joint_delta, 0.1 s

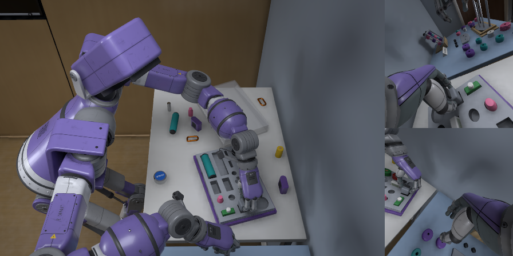R joints 108 99 -79 131 68 -58 39, 420 -361 192, 0 0 -100, 100 0 0, 44, tips 15 17 125, 24 76 125, 6 76 126, -10 40 66. L joints 100 6 -82 71 79 -52 -15, 534 -157 71, -1 -1 -100, -25 97 -1, 28, tips 16 -24 124, 24 -67 126, 6 -67 125, -10 -43 56. Torso joints 381. Base. Camera 350 -761 1141, 1 66 -75, 100 -1 0

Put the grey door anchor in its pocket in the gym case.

R500500500500500500500501t500500500i500500500r500500500 L495499505492509503484485t501489497i499505499m500505498r500500500 B500500500
